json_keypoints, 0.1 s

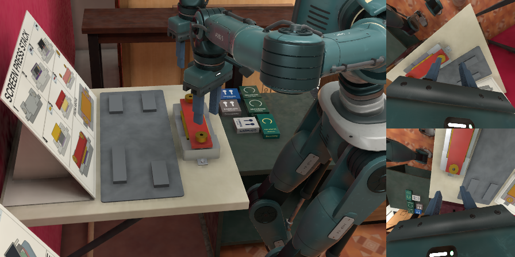R 377 -133 147, 1 0 -100, 87 49 1, 44. L 369 124 148, 0 0 -100, 72 69 0, 44. Base. Camera 529 1063 759, -12 -82 -57, -99 12 3
{"right": {"points": [376.1, -133.1, 266.9, 349.0, -148.7, 146.6, 405.3, -117.3, 147.1]}, "left": {"points": [368.7, 124.0, 267.9, 392.2, 145.6, 147.9, 346.2, 101.4, 147.9]}, "base": [0.0, 0.0, 0.000]}

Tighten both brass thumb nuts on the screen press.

{"right": {"points": [377.7, -161.0, 266.9, 350.0, -176.7, 146.8, 406.3, -145.4, 147.0]}, "left": {"points": [368.4, 150.6, 266.9, 391.3, 172.6, 146.9, 345.4, 128.4, 146.9]}, "base": [-0.2, 0.0, 0.000]}
